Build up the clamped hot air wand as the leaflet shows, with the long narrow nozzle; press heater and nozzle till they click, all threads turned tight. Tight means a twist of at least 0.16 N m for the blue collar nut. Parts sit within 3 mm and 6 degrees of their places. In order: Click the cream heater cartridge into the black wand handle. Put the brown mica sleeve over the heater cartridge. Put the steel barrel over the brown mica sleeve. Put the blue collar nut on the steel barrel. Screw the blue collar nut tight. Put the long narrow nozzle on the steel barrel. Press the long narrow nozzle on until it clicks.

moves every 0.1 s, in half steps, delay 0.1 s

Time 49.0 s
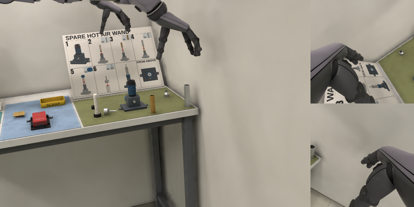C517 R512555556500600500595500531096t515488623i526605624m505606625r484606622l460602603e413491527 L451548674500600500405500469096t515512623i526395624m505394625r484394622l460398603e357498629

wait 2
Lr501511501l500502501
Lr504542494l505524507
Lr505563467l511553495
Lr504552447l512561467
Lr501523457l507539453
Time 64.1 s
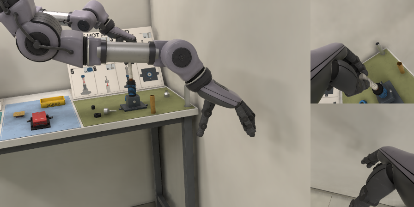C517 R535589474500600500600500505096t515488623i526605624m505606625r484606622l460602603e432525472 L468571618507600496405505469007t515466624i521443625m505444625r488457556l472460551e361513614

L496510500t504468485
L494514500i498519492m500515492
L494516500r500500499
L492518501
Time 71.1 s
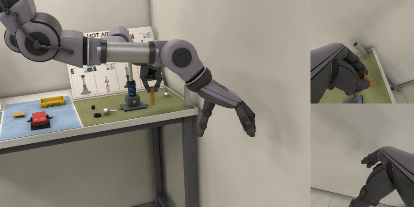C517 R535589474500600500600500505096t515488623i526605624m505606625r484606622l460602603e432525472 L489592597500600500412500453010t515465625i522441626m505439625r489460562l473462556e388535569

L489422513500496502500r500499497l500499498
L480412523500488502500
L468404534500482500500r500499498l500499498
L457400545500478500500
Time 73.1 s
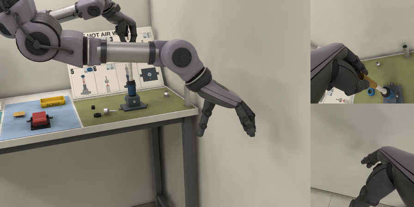C517 R535589474500600500600500505096t515488623i526605624m505606625r484606622l460602603e432525472 L469556618503600502433503426010t514465624i521441626m505440625r488458556l472460551e370526598

hold
hold
L500520500
L500544500
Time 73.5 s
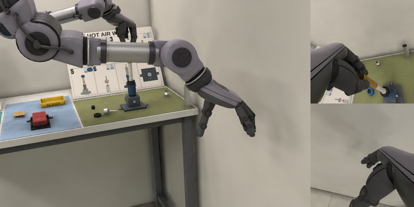C517 R535589474500600500600500505096t515488623i526605624m505606625r484606622l460602603e432525472 L469557618503600502433503426010t514465624i521441626m505440625r488458556l472460551e370526598

L500560498
L500564500
L500556500
L500542500t502491497i500505498m500505498
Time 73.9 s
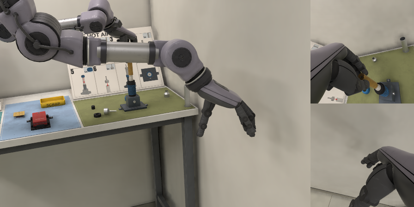C517 R535589474500600500600500505096t515488623i526605624m505606625r484606622l460602603e432525472 L469570618503600501433503426010t514466624i521441626m505440625r488458556l472460551e369528592

L500524500t501497499i500502499m500501499
L500510500t500501500i500499500m500499500
hold
Li500499500m500498500
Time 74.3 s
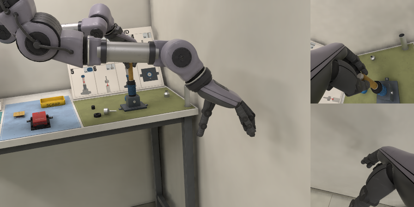C517 R535589474500600500600500505096t515488623i526605624m505606625r484606622l460602603e432525472 L469574618503600502433503426013t514467625i522440626m505439625r488458556l472460551e369529589

Lt500501500i500499500
Lt500503500i500497500m500497500
Lt500507500i501492500m500494501r500501503l500501502
Lt500508500i501492500m500493501r500501505l500501504
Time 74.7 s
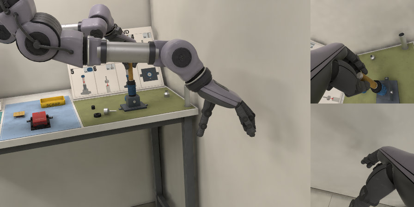C517 R535589474500600500600500505096t515488623i526605624m505606625r484606622l460602603e432525472 L469575618503600502433503426017t514469625i522438626m505436625r488458556l472460551e369529589

Lt501505500r500501505l501502505
Lm500499500r500501506l500501505
L500494500i500501500r500501505l500501504
L500472500t500502500i500498500m500499500r500501504l500500503
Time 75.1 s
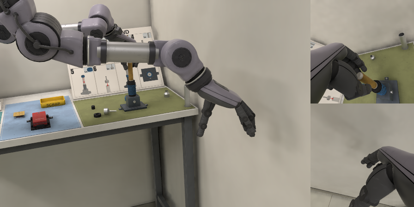C517 R535589474500600500600500505096t515488623i526605624m505606625r484606622l460602603e432525472 L469575618503600502433503426029t515475625i522431626m505431626r489459563l473462557e369529589

L504452500
L516442499500496498500r500500501
L536450498500492498500
L564492494500482494500
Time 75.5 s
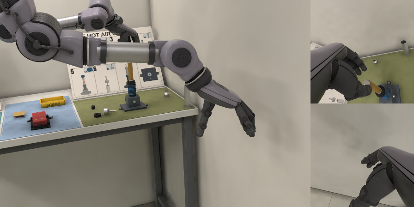C517 R535589474500600500600500505096t515488623i526605624m505606625r484606622l460602603e432525472 L471564618504600502435504424032t515477625i523429626m505430626r489460566l473462559e371528592

L590534490499472492500
L603558485497470490500
L607564487499470490500
L607566489499470490500
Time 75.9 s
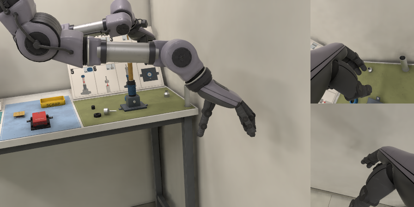C517 R535589474500600500600500505096t515488623i526605624m505606625r484606622l460602603e432525472 L491572616509600501451506413033t515477625i523429626m505430626r489460566l473462559e391534579

L607566487499470488500
L597562487499472488500
L587558488499474490500
L568548491500480494500
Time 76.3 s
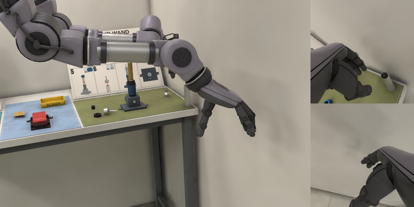C517 R535589474500600500600500505096t515488623i526605624m505606625r484606622l460602603e432525472 L513586613516599503471507404033t515477625i523429626m505430626r489460566l473462559e416531570

L544534495502488496500
L520520497
L504508498500498498500
hold
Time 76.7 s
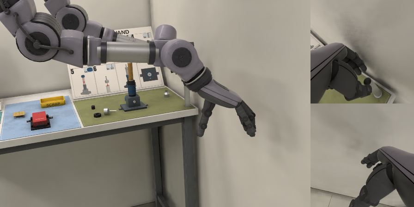C517 R535589474500600500600500505096t515488623i526605624m505606625r484606622l460602603e432525472 L521592612518598505479509403033t515477625i523429626m505430626r489460566l473462559e430525568

hold
L500512502
L500524502500502500500
L500526500
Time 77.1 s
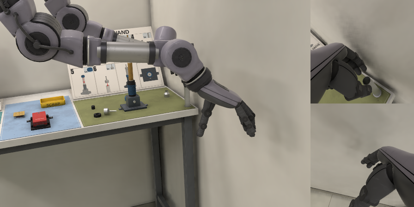C517 R535589474500600500600500505096t515488623i526605624m505606625r484606622l460602603e432525472 L521594612518598505479508402033t515477625i523429626m505430626r489460566l473462559e431525568

L500520500
L500512500
hold
hold
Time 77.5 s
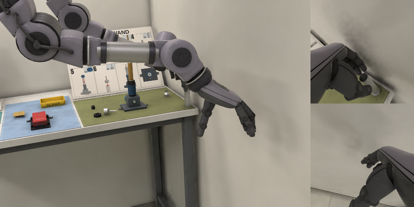C517 R535589474500600500600500505096t515488623i526605624m505606625r484606622l460602603e432525472 L521597612519598504479508403033t515477625i523429626m505430626r489460566l473462559e432524569

L500502500500500498500t500497500i500503500m500503500
L500506498t500494500i499506500m500506500
Lt500494500m500506500
L502502500500498500500t500494500i499506500m500507500
L502500500t500495500i499506500m500506500
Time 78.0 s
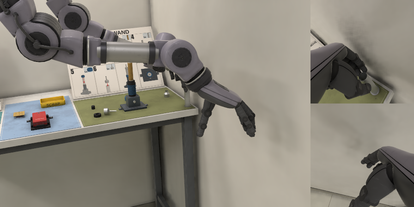C517 R535589474500600500600500505096t515488623i526605624m505606625r484606622l460602603e432525472 L521598612519598504479509403023t515472625i522434626m505435626r489460566l473462559e432524569

Lt500495500i499506500m500507500
Lt500500499i500502499m500507499
Lt501495498i500503499m500502498
L500496500t501489497i500504499m500503498r500500498l500500498
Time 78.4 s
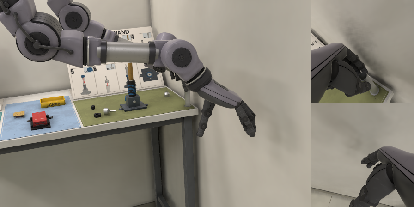C517 R535589474500600500600500505096t515488623i526605624m505606625r484606622l460602603e432525472 L522598612519598505480509402016t515471625i522438626m505441627r489460566l473462559e433524569

L498490500m500502498r500500497
L488472501i500504499l500500497
L476452504t501492498i500505498m500504498r500500497
L456432505t501491498r500500497l500500498
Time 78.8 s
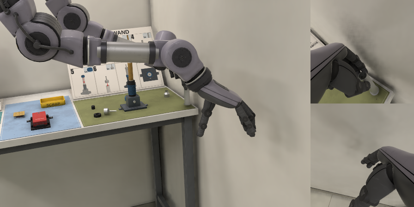C517 R535589474500600500600500505096t515488623i526605624m505606625r484606622l460602603e432525472 L521595612519598505480509402015t515469624i522438626m505440626r489460563l473462557e430525569

L438420508t501490497i500506498m500505498l500500498
L424408509t501489497r500500497l500500498
L421404511t501488497i499506498m500505498l500499498
L417404512r500499497l500499498
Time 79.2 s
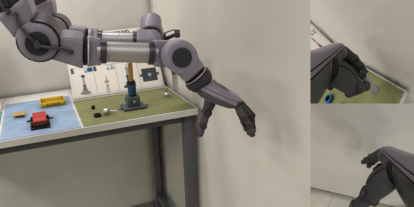C517 R535589474500600500600500505096t515488623i526605624m505606625r484606622l460602603e432525472 L508578614520598505480509402014t515469624i522438625m505440625r489460560l473462555e414532569

L411406512l500499498
L405412513r500499498l500499498
L403420513
L407430512
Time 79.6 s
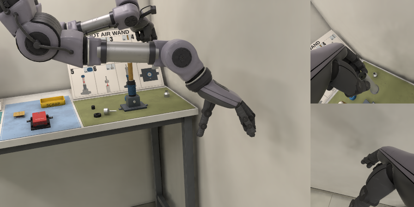C517 R535589474500600500600500505096t515488623i526605624m505606625r484606622l460602603e432525472 L489558616520598505480509402014t515468625i522438625m505440625r488459557l473461552e397535574

L413442512r500499499l500499499
L432474509
L456502507
L480508503
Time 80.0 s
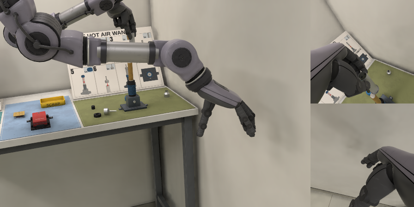C517 R535589474500600500600500505096t515488623i526605624m505606625r484606622l460602603e432525472 L471546618520598505480509403014t515468625i522438625m505440625r488458556l472460551e381533584

hold
hold
hold
L500510502498500502500
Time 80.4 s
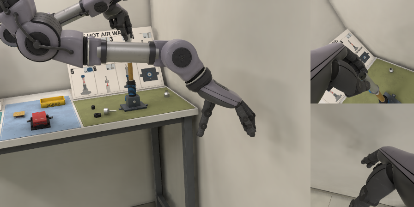C517 R535589474500600500600500505096t515488623i526605624m505606625r484606622l460602603e432525472 L468547618519598505480509402014t515468625i522438625m505440625r488458556l472460551e377532585

L502520502496500504500
L500524502
L500524500
L500524500
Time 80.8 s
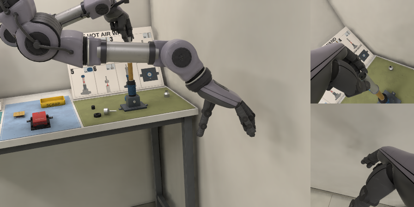C517 R535589474500600500600500505096t515488623i526605624m505606625r484606622l460602603e432525472 L468551619517598503480507402014t515468625i522438625m505440625r488458556l472460551e377532585

L500520500
L500510500
hold
hold
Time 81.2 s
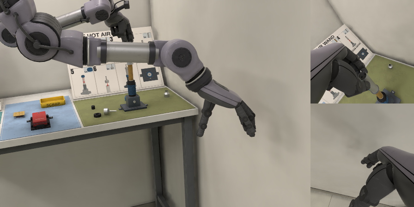C517 R535589474500600500600500505096t515488623i526605624m505606625r484606622l460602603e432525472 L468555619517598503480507402014t515468625i522438625m505440625r488458556l472460551e376532584

hold
L500520500
L500540500
L500554500
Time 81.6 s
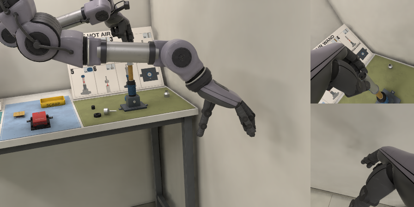C517 R535589474500600500600500505096t515488623i526605624m505606625r484606622l460602603e432525472 L468556619517598503480507402014t515468625i522438625m505440625r488458556l472460551e376532584

L500558500
L500552500
L500540500t501491498i500505499m500504499
L500522500t500497499i500502499m500501499
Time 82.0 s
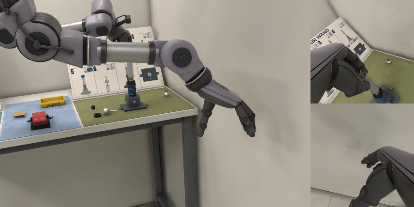C517 R535589474500600500600500505096t515488623i526605624m505606625r484606622l460602603e432525472 L468568619517598503480507402014t515468625i522438625m505440625r488458556l472460551e374532581

L500508500t500501500i500499500m500499500
hold
Li500499500m500499500
Lt500501500i500499500m500499500
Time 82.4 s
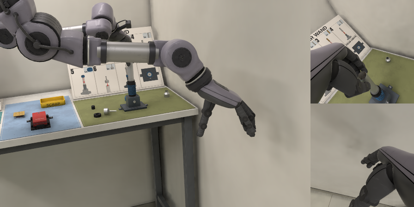C517 R535589474500600500600500505096t515488623i526605624m505606625r484606622l460602603e432525472 L468571619517598503480507402017t515470625i522437625m505439625r488458556l472460551e374532580

R500500500 Lt500503500i500497500m500497500
Lt500507500i501493500m500492500r500501503l500501502
Lt500507500i501493500m500491500r500502506l500501504
Lt500504500r500502508l500501504
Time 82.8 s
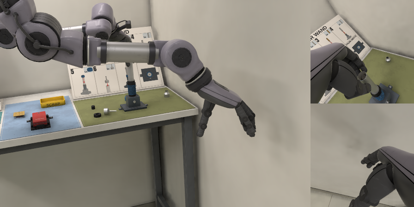C517 R535589474500600500600500505096t515488623i526605624m505606625r484606622l460602603e432525472 L468571619517598503480507402027t514475625i522432625m505434625r488458557l472460552e374532580

Ll500501505
Lr500500504l500501504
L500486502t501502500i500498500m500498500l500501504
L498464502t501505500i500495500m500495500r500500502
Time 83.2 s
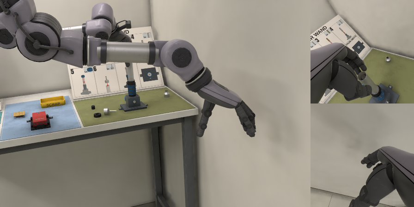C517 R535589474500600500600500505096t515488623i526605624m505606625r484606622l460602603e432525472 L468571619517598503480507402033t514477625i523429625m505429625r489460565l473462557e374532580

L497452512500510502500t500507500i501493500m500493500
L496452526500524506500
L491466547501544510500
L488490563499562516500
